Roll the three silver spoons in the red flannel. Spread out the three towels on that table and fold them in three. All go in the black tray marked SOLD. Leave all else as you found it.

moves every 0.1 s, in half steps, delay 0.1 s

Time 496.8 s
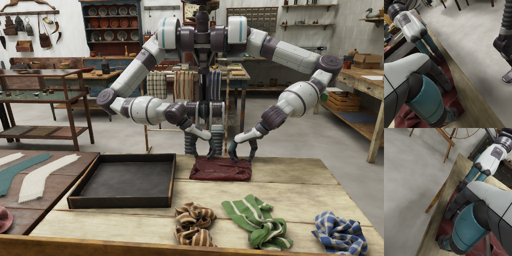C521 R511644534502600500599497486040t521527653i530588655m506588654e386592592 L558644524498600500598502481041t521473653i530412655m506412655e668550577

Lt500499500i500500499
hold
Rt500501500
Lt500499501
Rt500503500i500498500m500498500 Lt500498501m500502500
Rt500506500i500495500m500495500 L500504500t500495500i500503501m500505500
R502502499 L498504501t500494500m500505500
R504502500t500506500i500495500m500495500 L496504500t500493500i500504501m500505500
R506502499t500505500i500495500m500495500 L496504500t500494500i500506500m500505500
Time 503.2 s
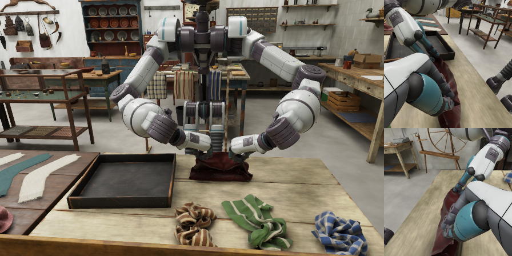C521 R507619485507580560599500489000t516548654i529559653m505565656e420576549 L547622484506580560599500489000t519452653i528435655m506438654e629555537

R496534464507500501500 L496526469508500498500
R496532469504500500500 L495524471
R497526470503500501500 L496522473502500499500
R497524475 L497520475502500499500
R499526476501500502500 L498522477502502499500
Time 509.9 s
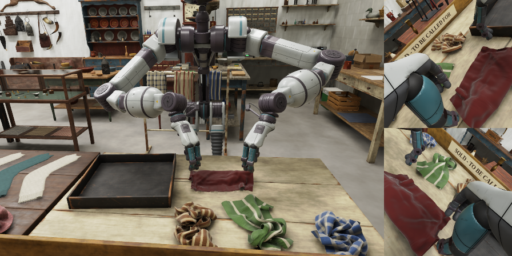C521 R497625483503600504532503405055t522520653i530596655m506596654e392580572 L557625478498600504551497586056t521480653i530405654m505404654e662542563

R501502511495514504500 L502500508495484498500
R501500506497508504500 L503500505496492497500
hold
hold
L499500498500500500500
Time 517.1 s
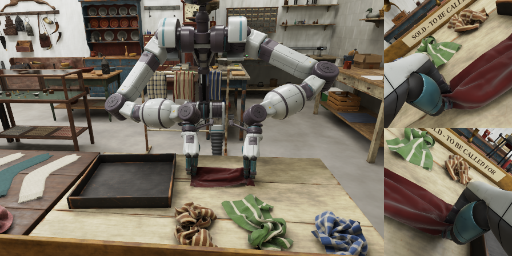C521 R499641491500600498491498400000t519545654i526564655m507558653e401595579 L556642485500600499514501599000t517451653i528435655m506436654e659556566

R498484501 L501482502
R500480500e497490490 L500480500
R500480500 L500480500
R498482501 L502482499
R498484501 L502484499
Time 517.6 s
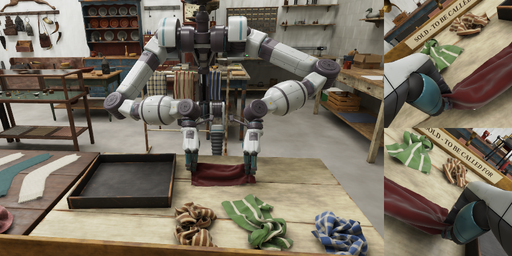C521 R499636491500600498491498400000t519545654i526564655m507558653e401593577 L556637485499600499514501599000t516452653i526435655m506436654e660553566

R500486500 L502484499
R500488500 L500488500
R500490500 L500490500
hold
R500498500
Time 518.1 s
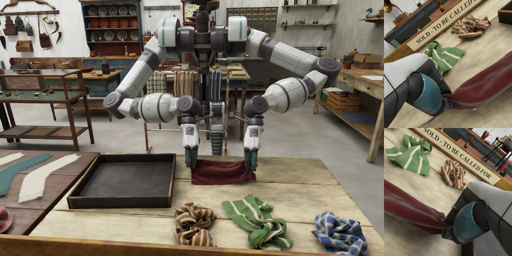C521 R499633491500600498491498400000t519545654i526564655m507558653e400592576 L556633485499600499514501599000t516452653i526435655m506436654e661552566

hold
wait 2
R498490501 L498490501
R494478501 L496478502
R491468500 L496468500
R492466502 L494464501
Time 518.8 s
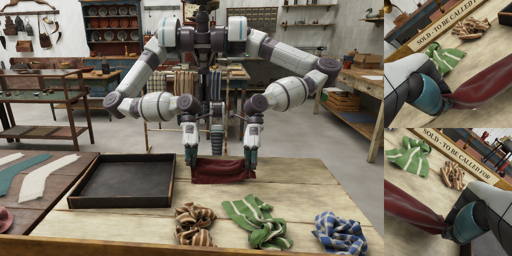C521 R498631491500600498491498400000t519545654i526564655m507558653e400591576 L556632485499600499514501599000t516452653i526435655m506436654e661551566

R494462501e491482486 L492460502
R493458499 L492458502e501482493
R490458498 L492458502e500480491
R489460501 L489458501
R487464502 L489464501
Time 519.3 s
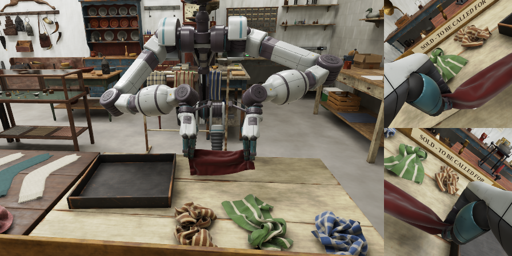C521 R496620491500600498491498400000t519545654i526564655m507558653e397587573 L554620485499600498514502599000t516452653i526435655m506436654e661547564

R489466501 L489468501
R489476501 L487476502
R487484500503500501500 L486484503
R480492501 L483492502
R476494501 L479494502
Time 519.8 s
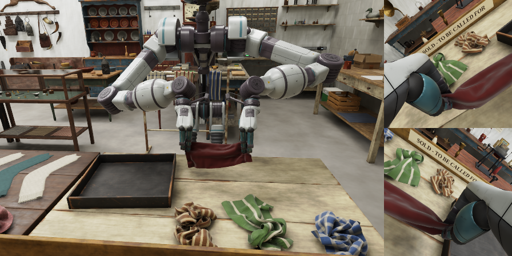C521 R493612492500600498491498400000t519545654i526564655m507558653e395584572 L551613486500600499514501599000t516452653i526435655m506436654e660546562

R470498501 L470496503
R463498502 L462496505500498500500
R455500504500498500500e460482524 L454498507e469512468
R448498503 L448498507499496498500e465514464
R441496502 L444498507e458518460
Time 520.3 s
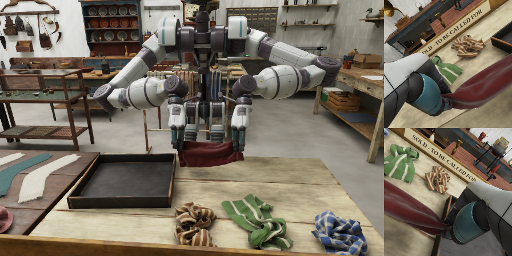C521 R484611492500600499492499400000t519545654i526564655m507558653e388581577 L542612487499600499513501599000t516452653i526435655m506436654e655549557

R437498504502498499500 L439500507500498500500e454522460
R434500505 L435498507500496500500e449524458
R431496505500498500500 L431496509500496500500e441522457
R428498504500496500500 L427498511502496499500e437522457
R427500505 L426500512502496499500e433524459
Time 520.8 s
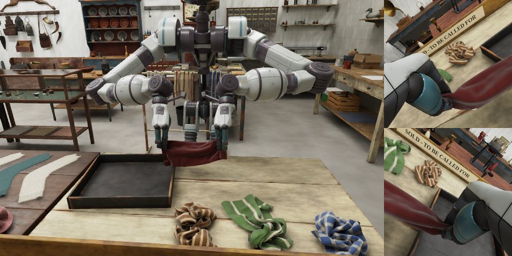C521 R467611493500600499494499400000t519545654i526564655m507558653e375575587 L525611489500600499510501600000t516452653i526435655m506436654e641554546

R424500504 L423498511500496500500e432522460
R422498504502498499500 L425500510500496500500e430522461
R422498504 L425498510500496500500e427520464
R424500504500496500500 L425498510500496500500e426520467
R426498503 L425498510500496500500e425516470
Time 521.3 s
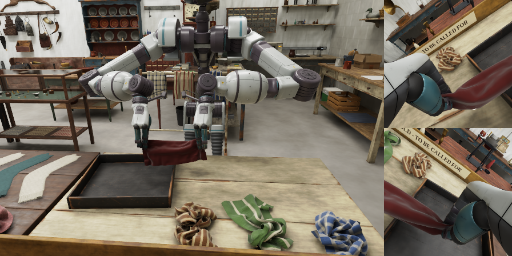C521 R446611495500600500496500400000t519545654i526564655m507558653e363565600 L505611493500600500506500600000t516452653i526435655m506436654e622561535

R427500506502498499500 L427502511500496500500e426516471
R429498505 L431498509e428512475
R434500505500498500500 L435498507500498500500e432512480
R437498504 L439498507500496500500e436510482
R442498504500498500500 L444500507e439508485
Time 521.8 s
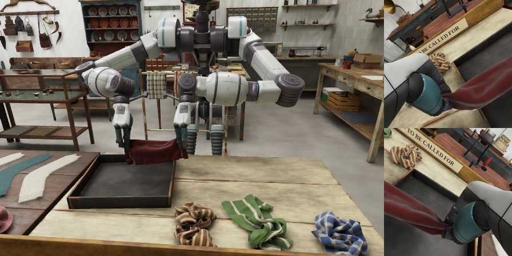C521 R427610496500600500499500400000t519545654i526564655m507558653e354555612 L486611495500600500503500600000t516452653i526435655m506436654e602565528

R448500503 L450500507500498500500e446506489
R455500504 L455498504
R462500503 L464498504
R470500503 L470500506
R476500501 L475502503
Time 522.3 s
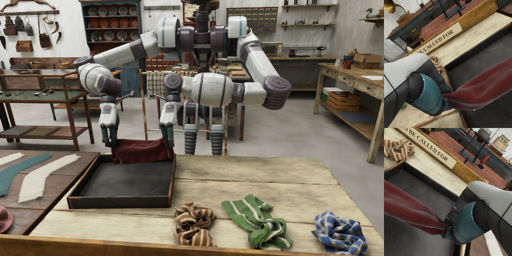C521 R414610497500600500499500400000t519545654i526564655m507558653e350548620 L472611497500600500501500600000t516452653i526435655m506436654e588566525

R479504502 L479506502
R481510502 L481510502
R483514502 L483514502
R483516502 L485516501
R486516503 L487516502e487502500
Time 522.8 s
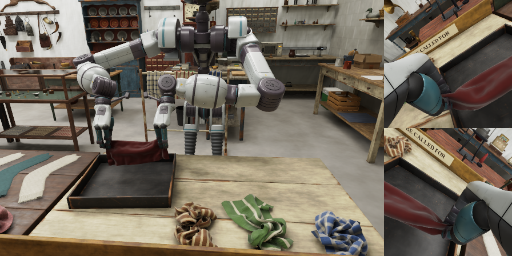C521 R408612498500600500500500400000t519545654i526564655m507558653e349546623 L467612498500600500501500600000t516452653i526435655m506436654e583568525

R489514501 L489514501
R492512502 L492510502
L496508502500498500500
R498500501
hold
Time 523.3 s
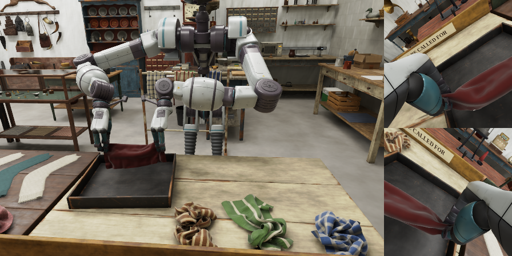C521 R405616498500600500499500400000t519545654i526564655m507558653e348546624 L464616498500600500500500600000t516452653i526435655m506436654e580569526

hold
hold
hold
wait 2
R499506498 L499504498
R498510496 L499512498
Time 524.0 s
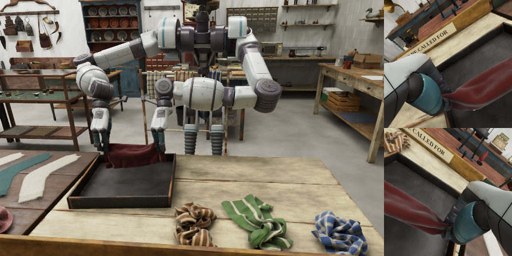C521 R405616498500600500499500400000t519545654i526564655m507558653e348546624 L464616498500600500500500600000t516452653i526435655m506436654e580569526

R500516496 L501518497
R500516496 L500520496
R501518497 L499520494
R500520496 L499522494
R500520496 L502522495
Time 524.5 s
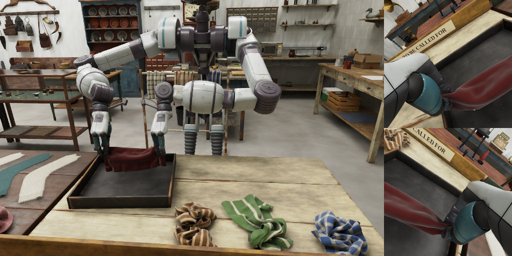C521 R405620497500600500499500400000t519545654i526564655m507558653e349548623 L464621497500600500500500600000t516452653i526435655m506436654e580571527

R499520494 L502522495e503502501
R501516493 L501518493
R501514493 L500516491
R500512491 L500514491
R499510489 L500510491
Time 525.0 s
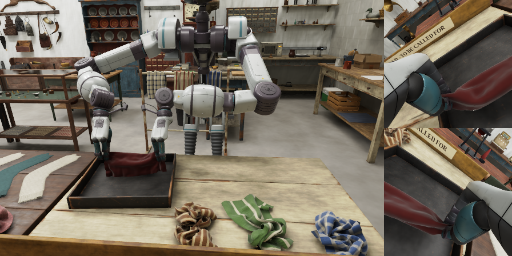C521 R405625495500600500499500400000t519545654i526564655m507558653e350552621 L464626495500600500500500600000t516452653i526435655m506436654e580573527

R500508487502498499500 L501508488503500501500
R499508485 L499508485
R500508482504500500500 L500508482504500500500
R500508482 L500506482
R501506479504500500500 L501506479504500500500
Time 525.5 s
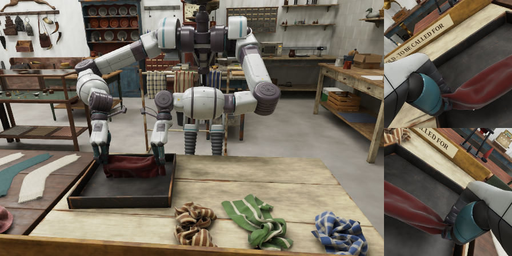C521 R405627492500600502500502400000t519545654i526564655m507558653e352554618 L464629492500600502500498600000t516452653i526435655m506436654e580573528

R498506479505500502500 L502506477504500500500
R499506476505500502500 L502504477504500500500
R499508476506500499500 L502504477507500501500e497490495
R499508476506500499500 L499506476507500501500
R501506475505500502500 L500506473504500500500
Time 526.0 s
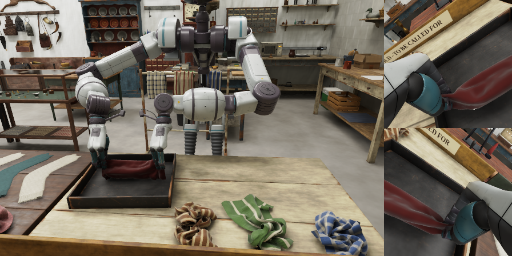C521 R405630486500600507500507400000t519545654i526564655m507558653e355558611 L464631486500600508500492600000t516452653i526435655m506436654e579572527

R499508476507500501500e512506470 L499506476504500500500
R501504475506500499500e512504470 L499504476507500501500
R499504474504500500500e515506471 L501504475
R501506475504500500500 L501504475504500500500
R502508477504500500500 L501506475504500500500
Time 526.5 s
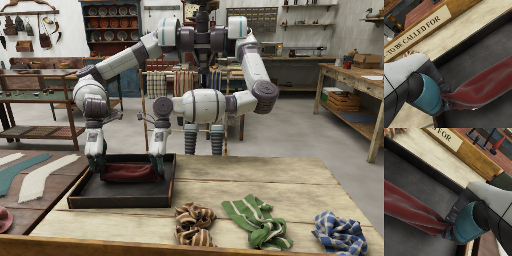C521 R405631479500599513500513401000t519545654i526564655m507558653e359560603 L464632479500599513500487599000t516452653i526435655m506436654e577571526

R500508478505500502500 L500506478504500500500
R500508478 L501506479504500500500
R501506479503500501500 L500506478503500501500
R502510481 L501508479503500501500
R499508480502500499500 L499510480
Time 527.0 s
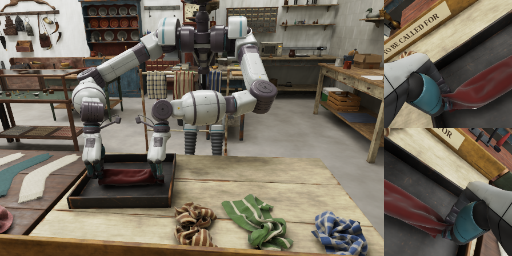C521 R405633473500599517500517401000t519545654i526564655m507558653e363563596 L463634473500598517500483598000t516452653i526435655m506436654e574570526

R501510479502500499500 L499510480
R500510478503500501500 L499510480503500501500e493494495
R501512479 L501512479
R501510479 L501510479
R500510482502500499500 L500512482500500500500
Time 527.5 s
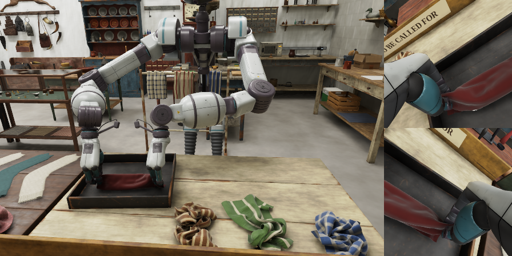C521 R405636467500598519500519402000t519545654i526564655m507558653e367565590 L463637468500598520500480598000t516452653i526435655m506436654e572570525

R500508482 L498510483502500499500
R502508486501500502500 L500508487
R499508489 L499506489
R499504494 L501504493
hold
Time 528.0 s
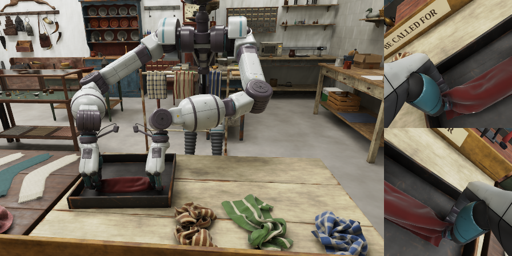C521 R405639463500598521500521402000t519545654i526564655m507558653e370567586 L463640463500598521500479598000t516452653i526435655m506436654e569570525

hold
hold
hold
R499500498496500500500t505526490i503482493m500497497 L499500498496500500500t507478492i503518493m500506497
R499500498490500498500t503510495i504497498m499509500 L499500498489500501500t506493497i504503498m500495500
